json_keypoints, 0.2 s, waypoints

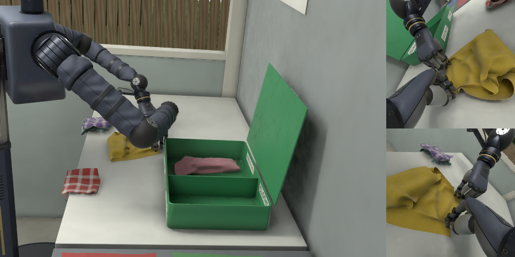R 474 -77 16, 0 0 -100, 20 98 0, 0, tips 14 42 125, 22 53 127, 4 61 125, -13 50 122, -27 53 109. L 491 45 16, 0 0 -100, -6 100 0, 0, tips 16 -44 124, 21 -59 125, 4 -54 126, -13 -52 122, -27 -54 109. Base. Camera -294 -1586 832, 49 78 -39, 86 -50 8
{"right": {"points": [474.2, -76.5, 135.5, 472.3, -86.6, 15.5, 476.3, -67.0, 15.5], "thumb": [13.9, 42.0, 124.8], "index": [22.0, 53.2, 126.5], "middle": [4.5, 60.7, 124.9], "ring": [-12.9, 50.0, 122.0], "little": [-27.4, 52.6, 109.4]}, "left": {"points": [491.1, 44.9, 135.5, 490.8, 55.2, 15.5, 492.0, 35.3, 15.5], "thumb": [15.7, -44.1, 124.0], "index": [21.2, -59.2, 124.6], "middle": [3.6, -53.7, 125.6], "ring": [-12.5, -52.3, 121.8], "little": [-27.1, -54.3, 109.2]}, "base": [0.0, 0.0, 0.000]}

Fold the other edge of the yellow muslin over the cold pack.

{"right": {"points": [474.7, -75.2, 133.4, 472.7, -85.4, 13.4, 476.7, -65.8, 13.4], "thumb": [15.4, 52.5, 121.5], "index": [20.7, 44.2, 123.4], "middle": [4.4, 60.6, 124.9], "ring": [-12.9, 49.9, 122.0]}, "left": {"points": [491.6, 44.7, 133.4, 491.0, 55.3, 13.4, 492.3, 35.3, 13.3], "thumb": [15.8, -51.6, 121.4], "index": [21.1, -58.1, 124.3], "middle": [4.1, -49.2, 123.9], "ring": [-12.5, -52.6, 121.9], "little": [-27.2, -54.4, 109.1]}, "base": [-0.1, 0.0, 0.000]}
